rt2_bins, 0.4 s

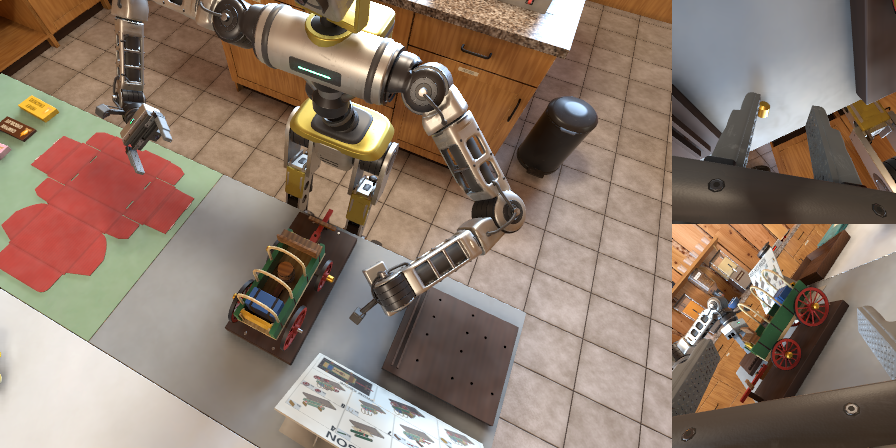R 329 -347 216, 57 82 -1, 66 -47 -59, 110. L 345 284 83, -33 -18 -93, -52 -79 34, 38. Base. Camera 668 307 953, -44 -19 -88, -44 90 2

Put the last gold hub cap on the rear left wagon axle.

0 128 128 128 128 128 128 0 83 144 91 201 124 126 167 128 128 128
